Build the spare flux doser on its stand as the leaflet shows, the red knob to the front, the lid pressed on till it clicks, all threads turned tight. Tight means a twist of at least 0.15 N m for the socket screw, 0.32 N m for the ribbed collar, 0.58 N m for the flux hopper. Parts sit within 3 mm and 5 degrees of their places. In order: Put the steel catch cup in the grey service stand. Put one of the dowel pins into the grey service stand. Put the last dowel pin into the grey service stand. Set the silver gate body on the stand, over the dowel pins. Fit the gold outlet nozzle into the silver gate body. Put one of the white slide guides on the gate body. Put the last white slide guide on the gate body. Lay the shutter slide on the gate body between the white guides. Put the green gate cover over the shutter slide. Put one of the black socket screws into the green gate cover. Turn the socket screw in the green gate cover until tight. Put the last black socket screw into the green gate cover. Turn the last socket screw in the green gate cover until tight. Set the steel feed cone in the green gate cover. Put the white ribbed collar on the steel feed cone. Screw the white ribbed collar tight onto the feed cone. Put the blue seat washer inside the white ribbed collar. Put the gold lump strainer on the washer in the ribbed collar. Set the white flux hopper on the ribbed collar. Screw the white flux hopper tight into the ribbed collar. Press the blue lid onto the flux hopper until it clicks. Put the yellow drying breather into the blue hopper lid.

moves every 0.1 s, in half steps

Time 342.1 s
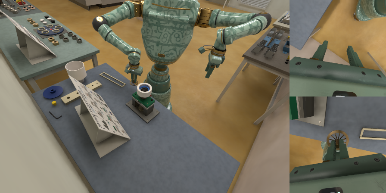C547 R493670450500600500405500530011e436587485 L599621413500600501529499596055e661558451

R507368489503496501500
R509370484
R512378473500498500500
R517390458500498500500
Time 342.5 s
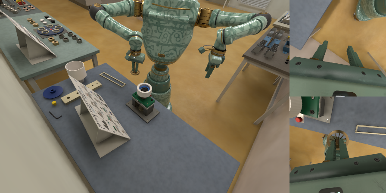C547 R494647447500600500404499528011e436571484 L599621413501600501529499596055e661558451

R524428441500496500500
R532468426
R538492407500498500500
R546502392
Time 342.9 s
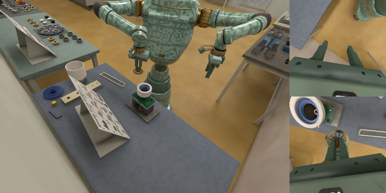C547 R501635431499600501404499526011e446566476 L599621413501600500529499596055e661558451

R547508385498498501500
R546512392
R532522421
R520530453
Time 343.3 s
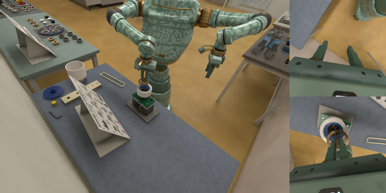C547 R510638410499600502403499525011e465571465 L600621413501600500529499596055e661558451

R507522478
hold
hold
hold
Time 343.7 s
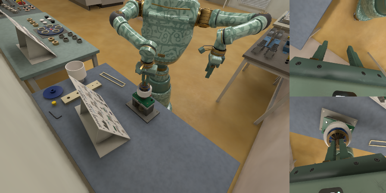C547 R511640407499600500403499525011e468574464 L599621413501600500529499596055e661558451

R500514500500498500500
R500526500
R500528500
R500522500
